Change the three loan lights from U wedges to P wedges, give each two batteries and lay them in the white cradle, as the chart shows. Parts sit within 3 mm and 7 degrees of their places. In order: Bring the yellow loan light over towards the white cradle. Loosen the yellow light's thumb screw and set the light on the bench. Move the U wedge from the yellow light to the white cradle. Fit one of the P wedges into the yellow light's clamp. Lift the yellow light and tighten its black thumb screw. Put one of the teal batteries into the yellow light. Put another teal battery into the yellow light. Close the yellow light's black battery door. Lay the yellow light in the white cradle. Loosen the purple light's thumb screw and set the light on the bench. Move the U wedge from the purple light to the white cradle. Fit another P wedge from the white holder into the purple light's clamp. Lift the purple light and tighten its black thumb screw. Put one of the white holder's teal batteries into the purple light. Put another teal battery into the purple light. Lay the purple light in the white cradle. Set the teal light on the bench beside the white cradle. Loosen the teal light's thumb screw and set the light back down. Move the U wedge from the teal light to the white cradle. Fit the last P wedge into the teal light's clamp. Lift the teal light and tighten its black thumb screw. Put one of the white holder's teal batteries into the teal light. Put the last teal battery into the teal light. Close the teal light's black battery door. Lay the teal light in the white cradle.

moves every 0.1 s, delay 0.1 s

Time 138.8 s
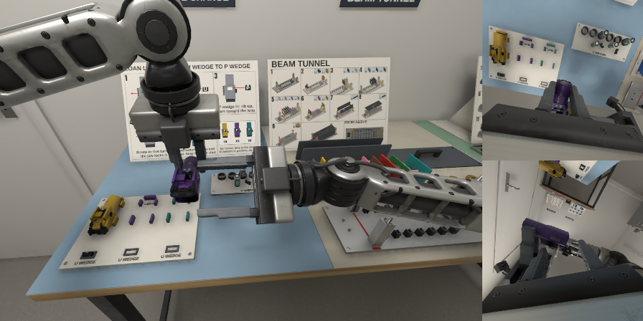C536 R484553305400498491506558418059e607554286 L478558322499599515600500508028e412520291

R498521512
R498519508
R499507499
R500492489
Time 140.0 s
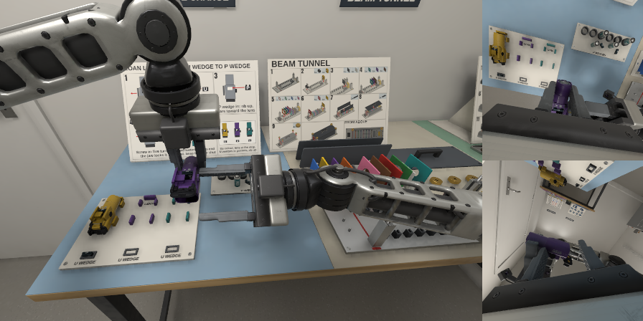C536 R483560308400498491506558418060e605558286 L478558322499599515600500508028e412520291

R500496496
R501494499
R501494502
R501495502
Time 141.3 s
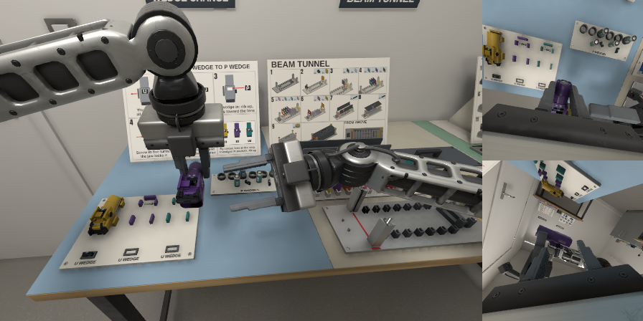C536 R495561314403518483524565428039e609548285 L480563323499599516600500506028e413523292

R523530541521483463500 L513548507499505498500
R524529542521483463500 L512547507500505498500
R524528543522483463500 L508544505500503499500
R524526543522483463500 L504539502e501516500
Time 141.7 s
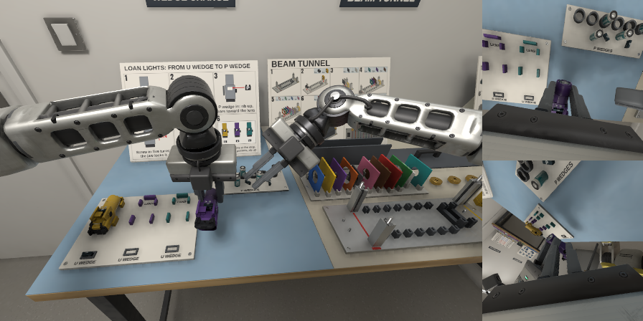C536 R507575333438575476577552464014e593532301 L485586326502599514600498498028e416537294

R525524543521483464500 L501528500e499510499
R523522541519484467500 L500518500
R518516533516487473500 L500509500
R513512523511490481500 L500504500500501500512
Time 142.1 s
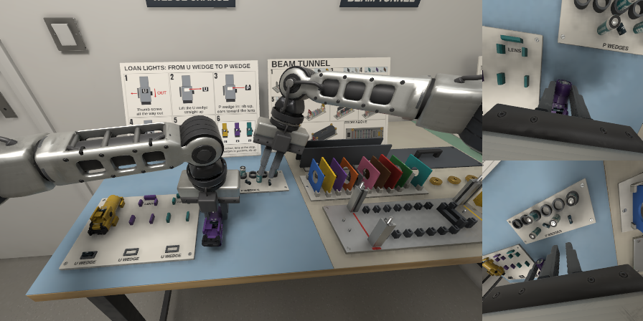C536 R517585351487599492599513495014e577524308 L486597326503599514600498498028e416541294

R506506512506495490500
hold
hold
L500497500
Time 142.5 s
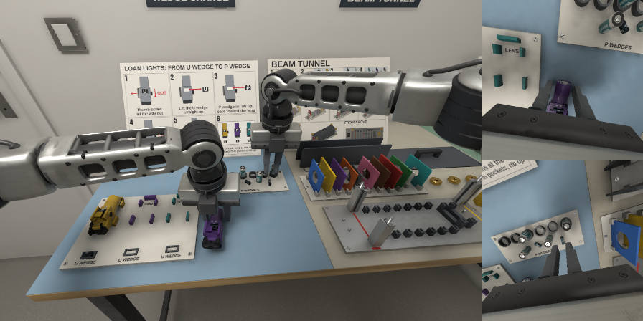C536 R520587356500600499600500501014e573524309 L486597326503599514600497497040e416541294

L500487500500499500500
L500477499499497500500
L499477497498485499500
L499483495498471498470
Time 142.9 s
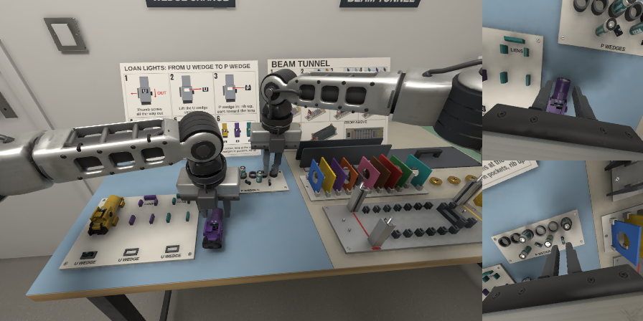C536 R519587355500600500600500501014e573523309 L486592326503599514600497499040e416538295

L499490493497463498500
L499493492496460498500
L498495493496459498500e502497501
L498496493497459498500
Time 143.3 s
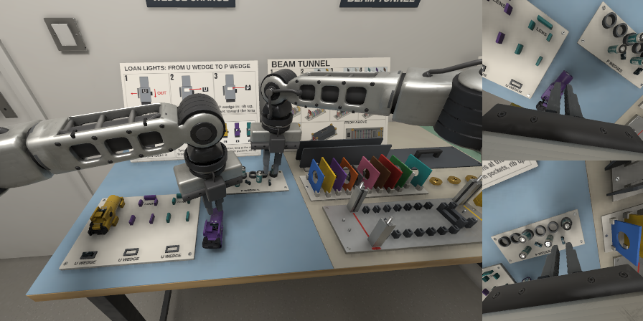C536 R519587355500600500600500501014e573524309 L485586323499600509584496553009e417537295

L499495492497459498500
L500495492496460498500
L500496493496461498500
L500496494497464498500
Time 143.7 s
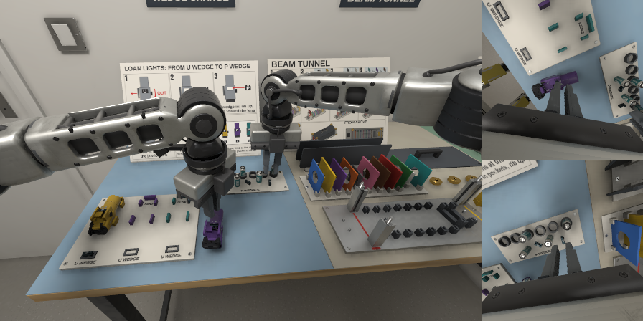C536 R519587355500600500600500501014e573524309 L485584320498600504546497589009e418537295

L500497495498472498500e497498499
L500498496499481499500
L500498498499490499500
hold
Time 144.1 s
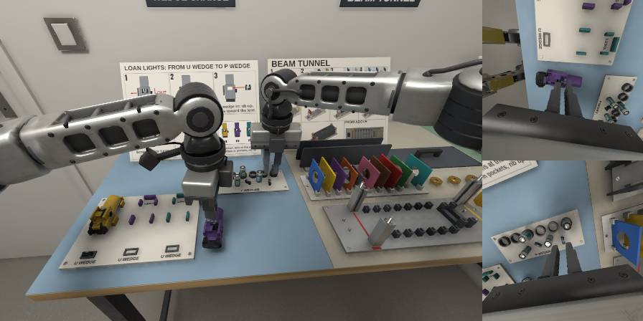C536 R519587355500600499600500501014e574523309 L485583318500600501506500600009e417536295

hold
hold
hold
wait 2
L500513501
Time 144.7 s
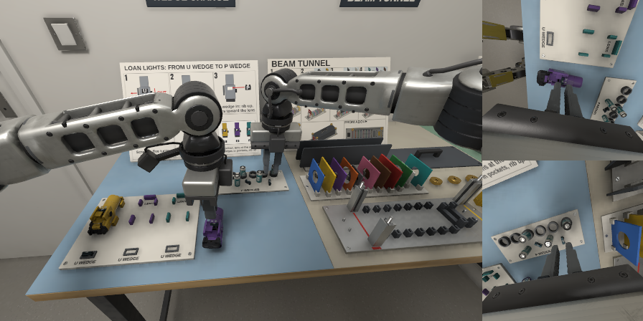C536 R519587355500600500600500501014e574523309 L485583318500600500503500600009e417537295

L500524501
L500524500500500501500
L500515500
L500508500
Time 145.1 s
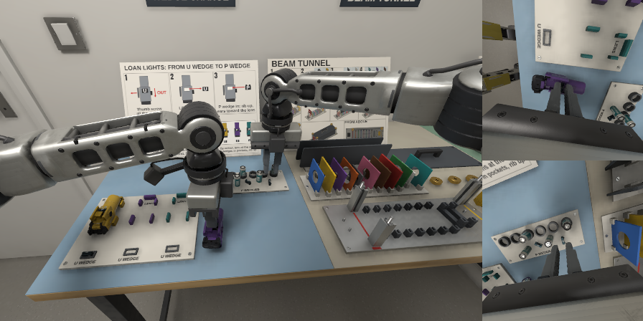C536 R519587355500600500600500501014e573523309 L485591318500600500503500600009e417541295

hold
hold
L500501500500499500491
hold
hold
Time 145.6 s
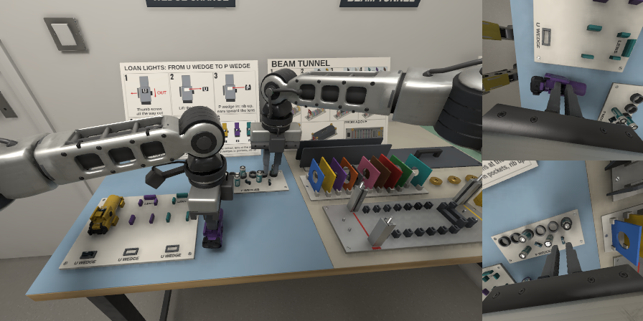C536 R519587355500600500600500501014e573523309 L485592318500600500502500600009e417541295

hold
hold
hold
hold
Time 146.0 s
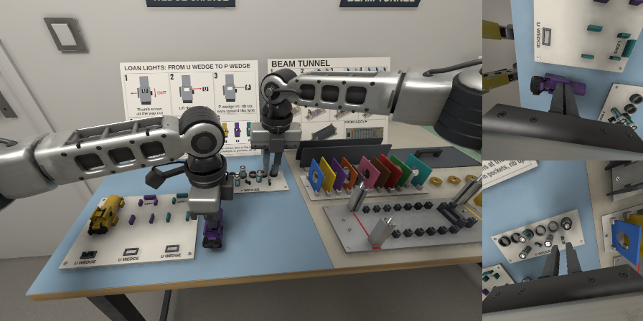C536 R519587355500600500600500501014e573523309 L485592318500600500502500600002e417541295

hold
L500494500
R500500500500499500500 L499486500
L494477498
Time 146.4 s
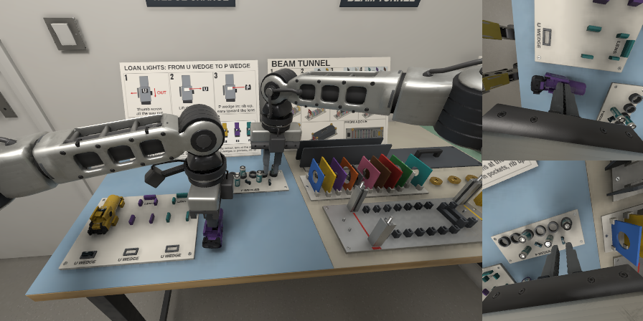C536 R519587355500600499600500502014e573523309 L485589318500600500502500600002e417540295

L486473496500499500500
L471481491500498500500
L459493487500497500500
R500500500 L452500484499496500500e457498474
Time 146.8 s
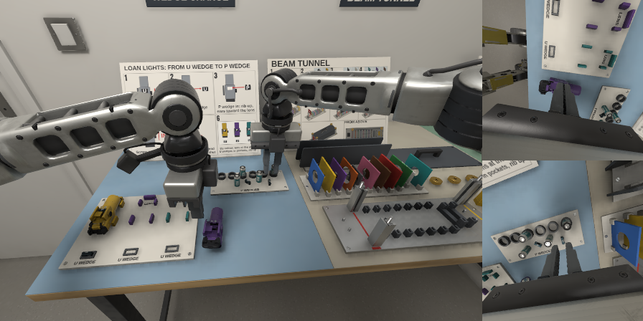C536 R519587355500600500600500502014e573523309 L476581315500600501500499600002e411537292

L452500485499496500500
L452499485500497501500
L454502485500497501500
L460509487500497500500
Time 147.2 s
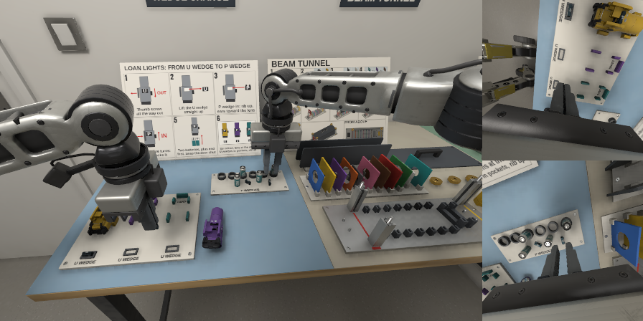C536 R519587355500600500600500502014e574523309 L456581309500600501495499600002e393537280

L469518490499497500500
L483523495
L494522498
L500514500
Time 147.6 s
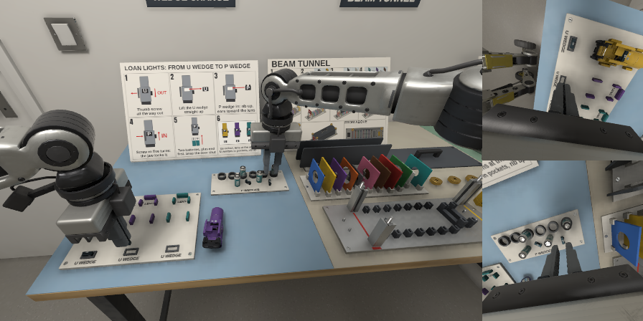C536 R519587355500600500600500502014e574523309 L445589305500600500492500600002e383539268

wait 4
L500500500
hold
hold
R500512501501501500500 L500503500501500495500
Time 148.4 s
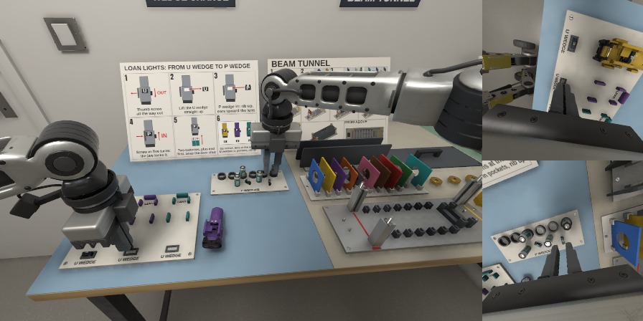C536 R519587355500600500600500502014e574523309 L445591305500600500492500600002e383541268

R500523502501502500500 L500505501501500491500
R500524501 L499506501501500489500
R500516501500501500500 L499505500501500490500
R500508500 L500504500
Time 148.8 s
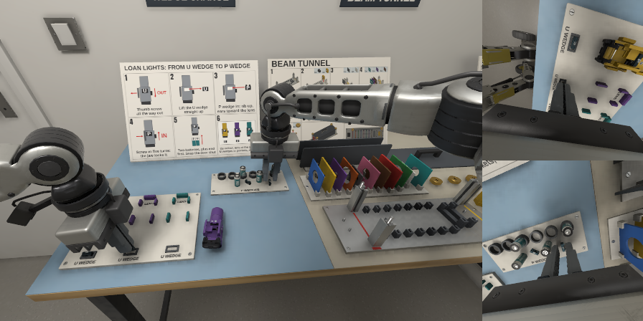C536 R520595356500600500600500500014e573528309 L445594305514599501491500600002e379543261

R500502500 L500503500
L499502500500500501500
L498501500500500503500
L499501500499500507500
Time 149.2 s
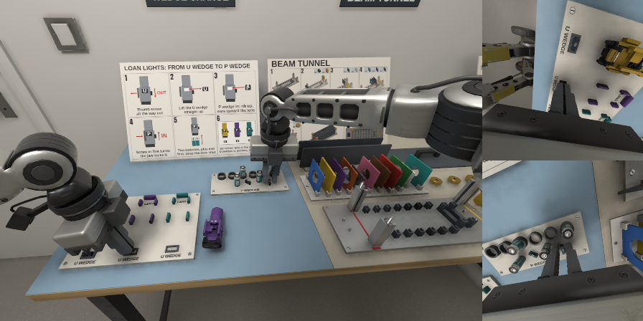C536 R519596356500600500600500500014e573528309 L444594306514599502491499600002e379543261

L500501500499500511500
L500502500499500510500
L500502500500500506500
L500502500500500503500
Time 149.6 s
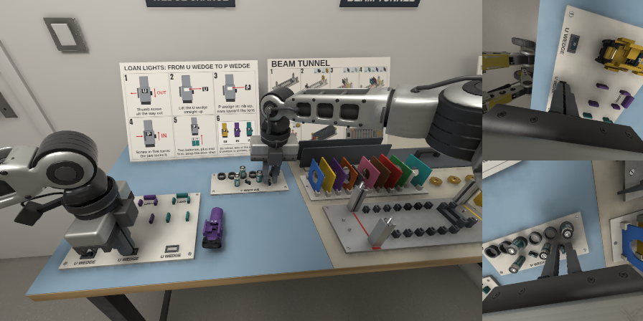C536 R519596356500600500600500500014e573528309 L445595306501600501492499600002e383543267

hold
hold
R500500500500500500486
hold
hold
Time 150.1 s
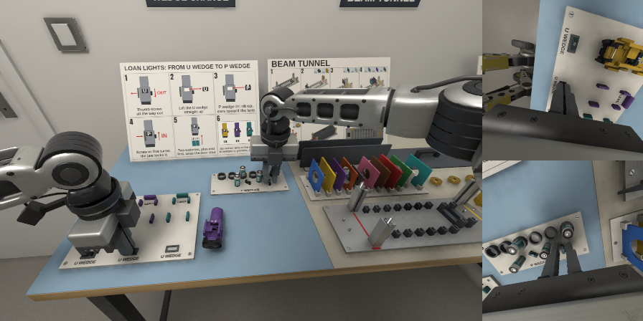C536 R519596356500600500600500500014e573528309 L445595306500600501492499600002e383543268

hold
hold
hold
hold
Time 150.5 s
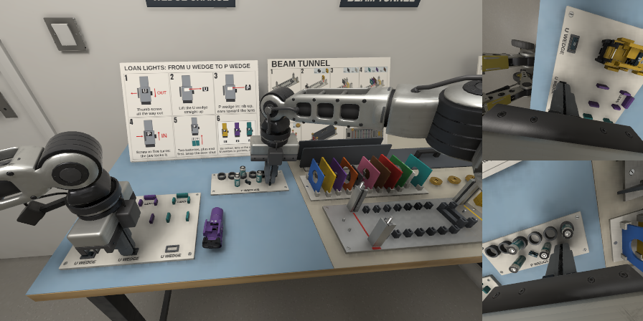C536 R520596356500600500600500500004e573528309 L445595306500600501492499600002e383543268

L500500500500500500510
L500500500500500500508
hold
hold
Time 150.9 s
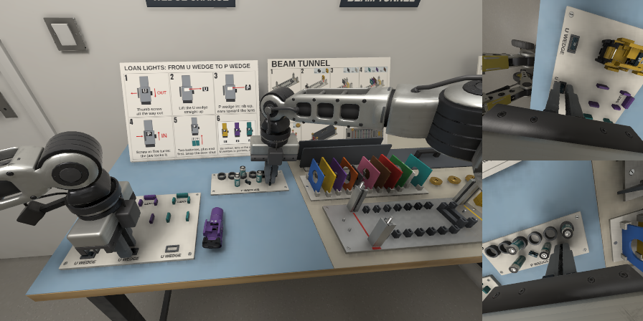C536 R520596356500600500600500500004e573528309 L445595306500600501492499600009e383543268

R500498500 L500498500
R500485500 L500488500
R498472498500497500500 L500476501500501500500e501487503
R491469488500486500500 L498469503500510500500e501484503
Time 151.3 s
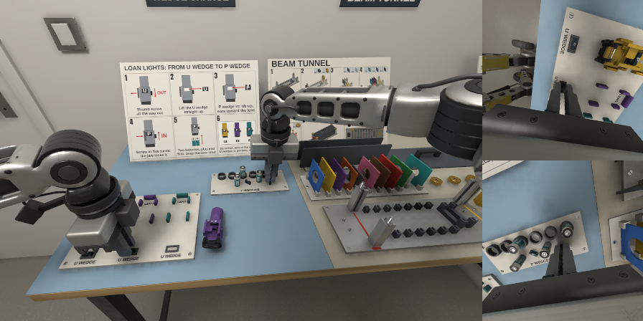C536 R519592356500600500600500500004e574525309 L445592305500600501492499600009e383540268

R483476476500473500500 L494469506500521500536e501484502
R476487469500464500500 L491480510500533500500
R474495466499460500500e495494500 L488493512499541500500
R473499465499459500500 L487501514499545500500
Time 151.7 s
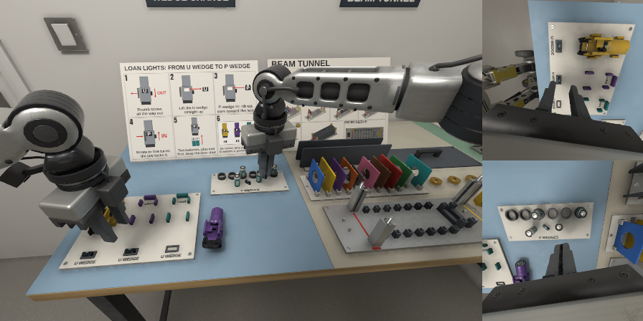C536 R513583348500600501594500534004e574521308 L442582308500600501520499598042e383536268

R473499464500459500500 L486502514500547500500
R473500464500459500500 L486501513501547500500
R473500464500459500500 L487501513500546501500
R474500465499459500500 L488501513500545501500
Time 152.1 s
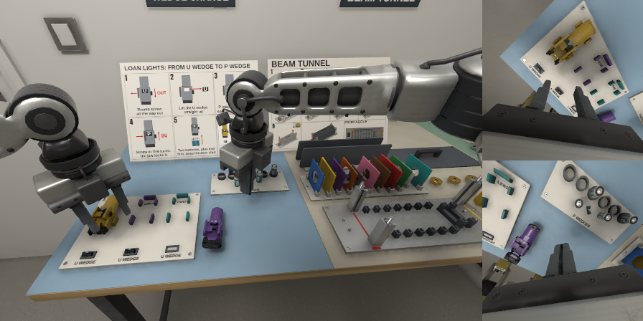C536 R502583332500600501558500582004e570520309 L437582314500600500577500564045e382537267

R476500468499462500500 L488501512500543500500
R482507476500473500500 L490501510500534500500e499497499
R489512486500484500500 L493500507500524500500
R496510494 L497500504500513500500
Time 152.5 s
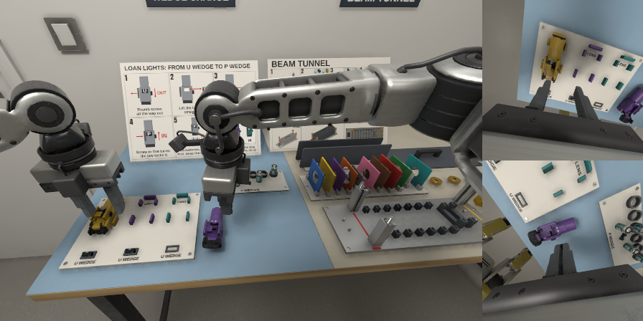C536 R491585318500600501506499600004e562522311 L432582319500600500600500505045e382537267

hold
R500501500500500500500
hold
hold
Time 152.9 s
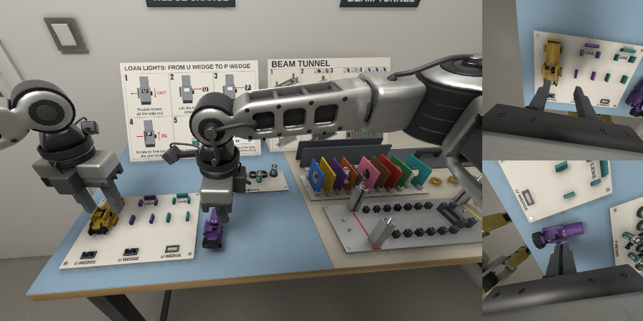C536 R491586317500600500502500600004e562523311 L431582320500600500600500498045e382537267

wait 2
R494501500501500508500
R488503500501500516500
R486504499501500518500
R487505500501500516500
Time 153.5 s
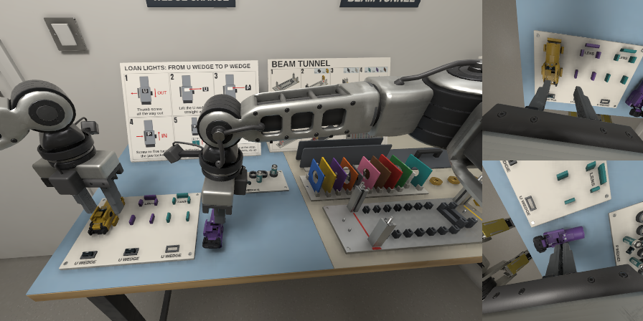C536 R487587318486599501502499600004e568526310 L431582320500600500600500498045e382537267

R492506500500500510500
R498507500
R500505500
hold
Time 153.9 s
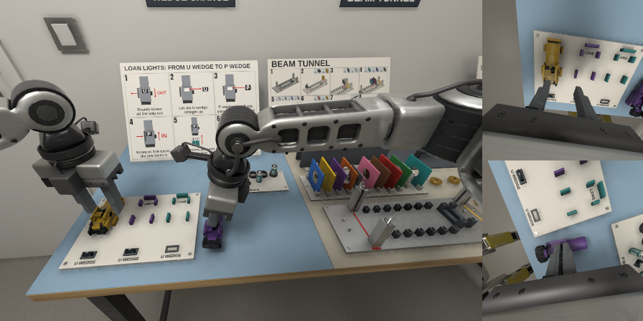C536 R485590317474597501502499600004e570530310 L431582320500600500600500498045e382537267

R500501502
R501501504500500499500
R501500503500500493500e486491502
R500500501500500486500
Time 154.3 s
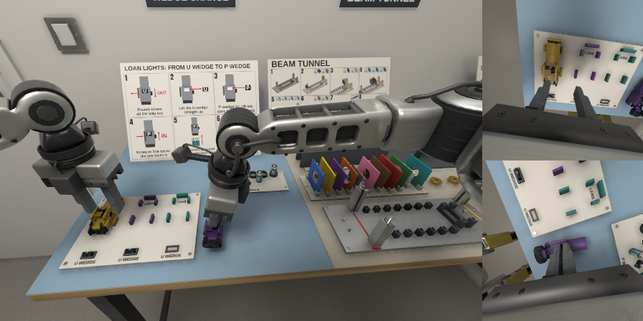C536 R485590318475597501502499600004e570530310 L431582320500600500600500498045e382537267

R499500500500500483500
R500501500500500483500 L500500500
R501500500500500489500
R501500500
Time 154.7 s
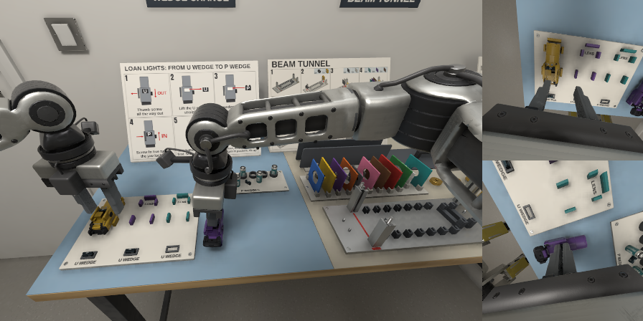C536 R485591318499600501502499600004e556524311 L431583320500600500600500498045e382537267

R502501501
hold
R500502500
R500502500
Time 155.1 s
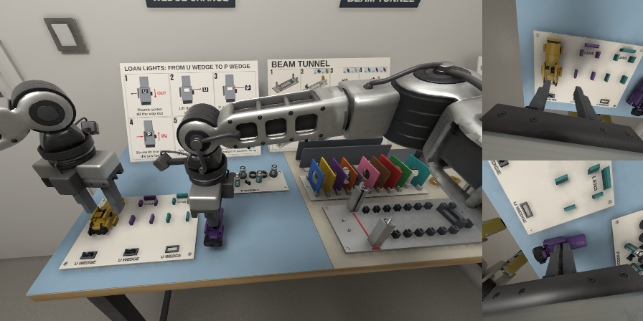C536 R485591319500600501502499600004e556525311 L431583320500600500600500498045e382537267

R501503501
R501504501
R500503500
hold
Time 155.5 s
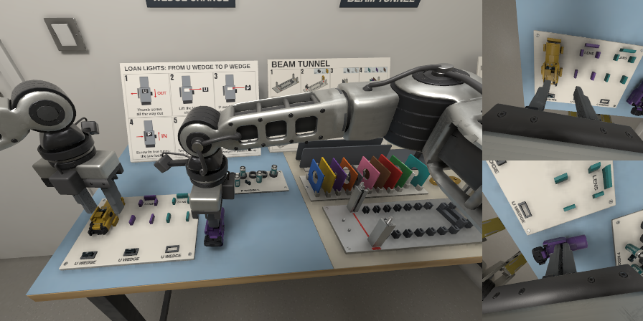C536 R486592319500600501502499600004e556525311 L431582320500600500600500498045e382537267

hold
R500501500
R500500500500500500510
R500500500500500500506
R500500500
hold
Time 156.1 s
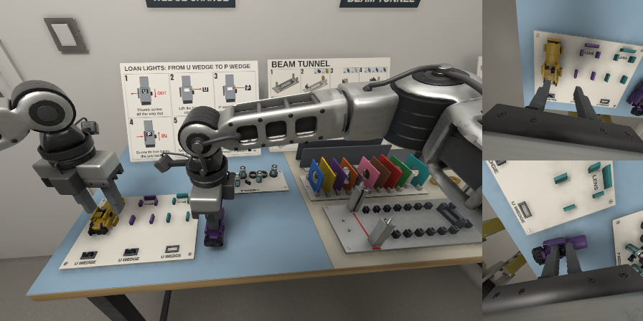C536 R486592319500600501502499600009e556525311 L431583320500600500600500498045e382537267

R500498500
R500488500
R501475500499501501500 L502500500
R503465498494506506500 L513498501
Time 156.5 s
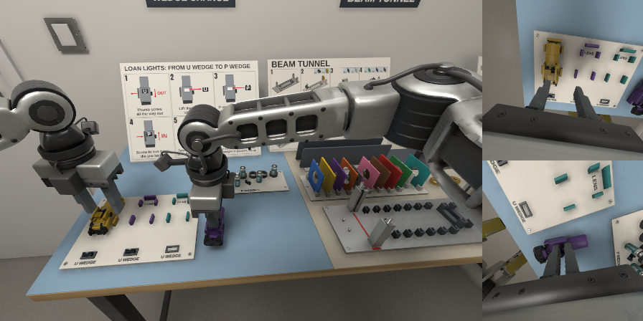C536 R486590319500600501502499600009e557524311 L431583320500600500600500498045e382537267

R507462495488512512530 L527497502
R511470493481518518500 L540495504
R513479491475523523500 L547495505
R514484491472526525500 L550498505
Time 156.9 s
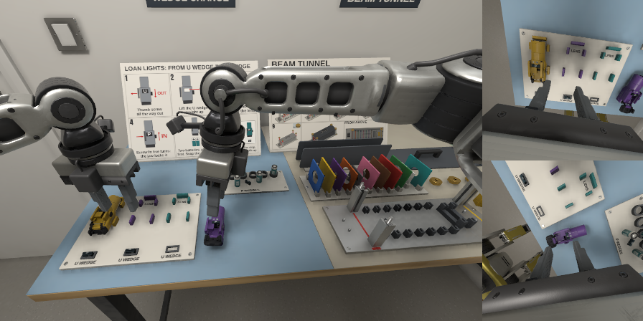C536 R489575317478596483520522595039e574526309 L444581321500600500600500498045e390537277

R514483492472527526500 L550501505
R514481494473527526500 L550503504e534499527
R514481495473526525500 L550505504e536498525
R515480496473526525500 L550505505
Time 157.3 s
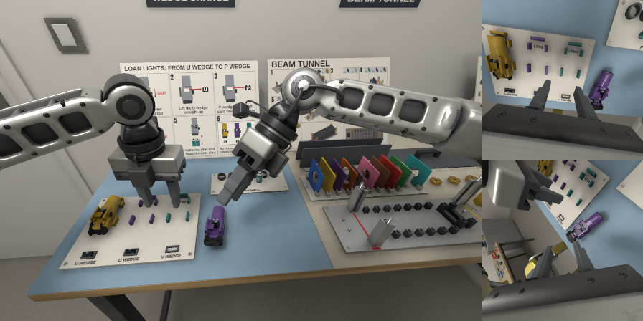C536 R495567313434568466536567565039e598539298 L465582323500600500600500498045e405537289

R516480498472526526500 L548505504
R516480499473525526500 L539504503
R516481500475524524500 L528503502
R513485501481519518500 L515502502
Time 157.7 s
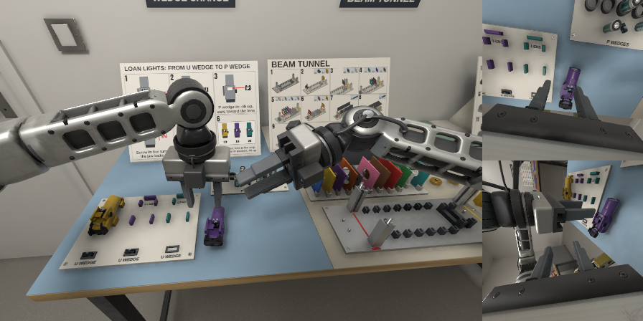C536 R502558313406525479521596520039e614548280 L483584324500600499600500498045e419538296

R509490501487513513500 L505501501501500500500
R504495500493506507500
hold
R500500500
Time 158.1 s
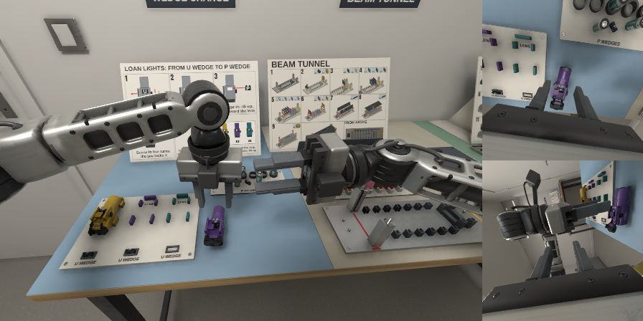C536 R505555313401507492507600501039e618550274 L486584325500600500600500498045e420538296

R500501500500500500500
hold
hold
L501514501
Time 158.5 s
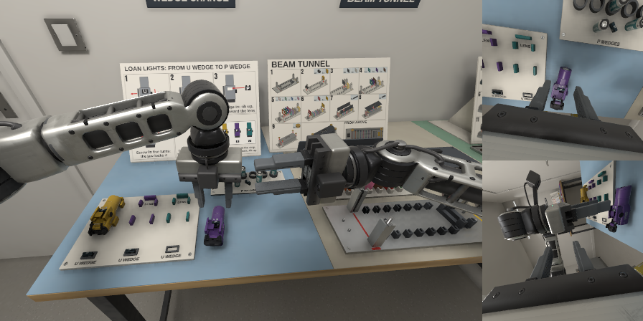C536 R505555313401507492507600501039e618550274 L486584325500600500600500498045e420538296

L502527502500501500500
L501531502
L500525501
L500514500
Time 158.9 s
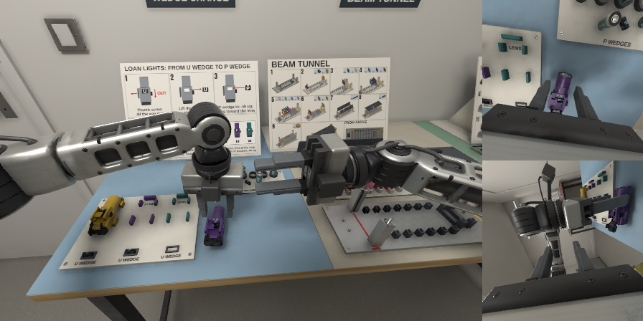C536 R505555313401507492507600501039e618550274 L487595325500600500600500497045e421544296

L500505500
hold
hold
L500499499500500500460
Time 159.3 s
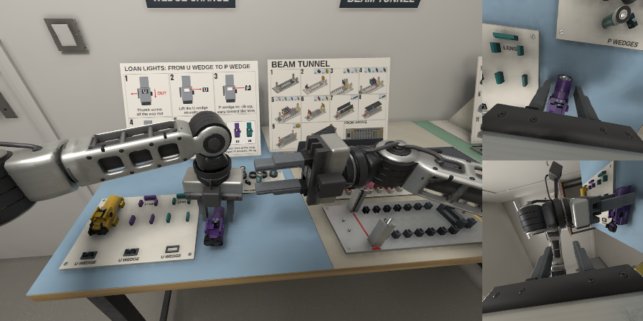C536 R505555313401507492507600501039e618550274 L487597325500600500600500497045e421544296

L500499500500500500460
L500500500500500500463
hold
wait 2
L500488500
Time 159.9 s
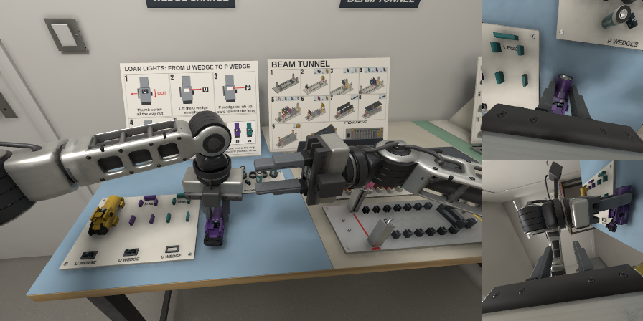C536 R505555313401507492507600501039e618550274 L487596325500600500600500497028e421544296

L500475500
L498462499e499478502
Re500497501 L496456497499499500500e497475501
L492453495499497500500e494476499
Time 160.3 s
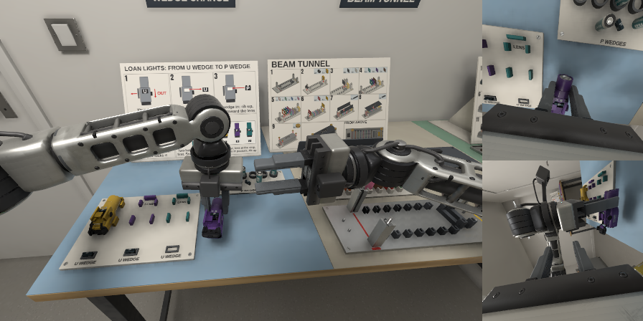C536 R505555313401507492507600501039e618549274 L486584325500600501600500497028e420536296

R498499500500500501500 L489455492500495500500e490472496
R486502499500500503500 L487457490500495500500e487467493
R474503498500500506500 L486459490500495500500e487467491
R467503497499500505500 L488465492500496500500e490470491
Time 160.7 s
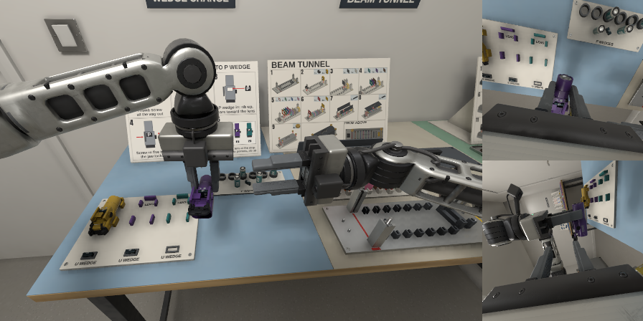C536 R503555313400505492505600501039e616550275 L482568322500600500600500503028e417527295

R466501497 L492475494499497500500e494478493
R469500497500500501500 L496488497499498500500
R475500498
R486500499 L500499500
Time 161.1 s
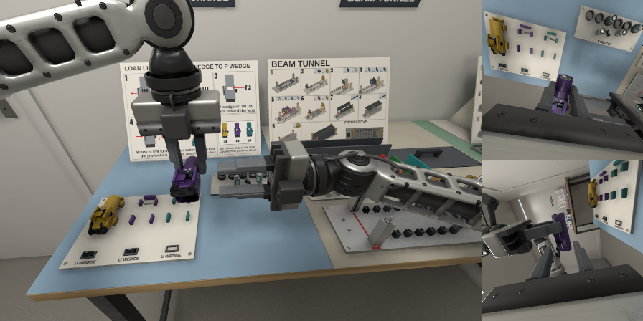C536 R488555311400500492500600500039e607556285 L478556319500600500600500508028e414517291

hold
R500500500 L500500500
hold
hold
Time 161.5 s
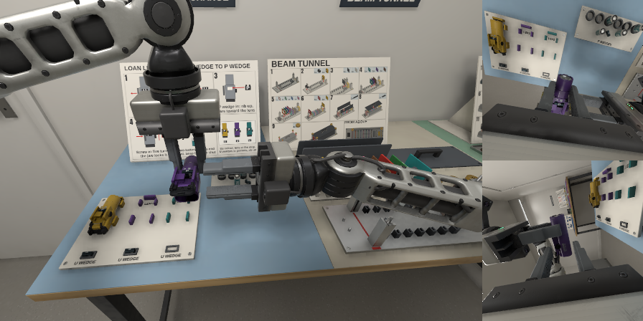C536 R485555311400500492500600500039e606556286 L478556319500600500600500508028e414518291

hold
R497500493
R493501487499501499500
R493503490
R496505498
